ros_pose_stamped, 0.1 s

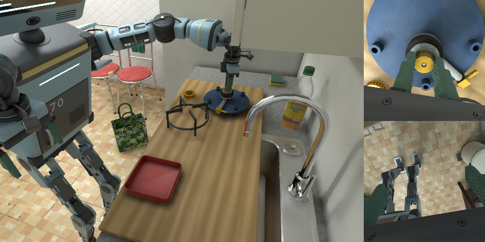R 334 -274 265, 0 0 -100, 0 -100 0, 110. L 611 456 130, -2 1 -100, 48 -88 -2, 25. Base. Camera 819 -488 669, -34 71 -62, 91 41 -2
right_pose: {position: {x: 0.3339, y: -0.2743, z: 0.2653}, orientation: {x: 1.000, y: 0.000, z: 0.000, w: 0.000}}
right_gripper: {position: 0.1100}
left_pose: {position: {x: 0.6110, y: 0.4558, z: 0.1298}, orientation: {x: -0.969, y: -0.246, z: 0.008, w: 0.006}}
left_gripper: {position: 0.0248}
base: {forward: 0.0000, left: 0.0000, turn_left: 0.000}

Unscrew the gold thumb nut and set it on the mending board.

right_pose: {position: {x: 0.3338, y: -0.2744, z: 0.2653}, orientation: {x: 1.000, y: 0.000, z: 0.000, w: 0.000}}
left_pose: {position: {x: 0.6101, y: 0.4555, z: 0.1308}, orientation: {x: -0.968, y: -0.250, z: 0.008, w: 0.006}}
left_gripper: {position: 0.0000}
